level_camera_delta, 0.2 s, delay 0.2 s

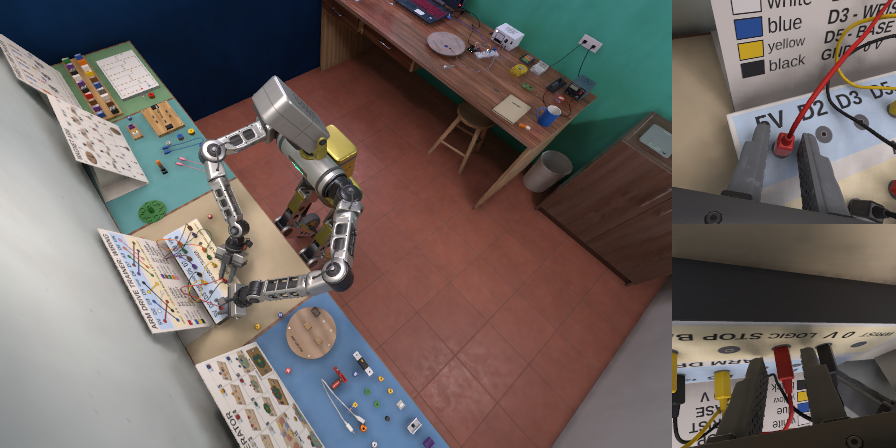R -334 1181 371, -27 67 -69, 93 0 -36, 28. L -332 1182 258, -70 70 -11, -16 -1 99, 24. Base. Camera 1245, 7 88 47, 100 -8 0

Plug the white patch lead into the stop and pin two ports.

R505491511 L512493503500500500500 B500500500
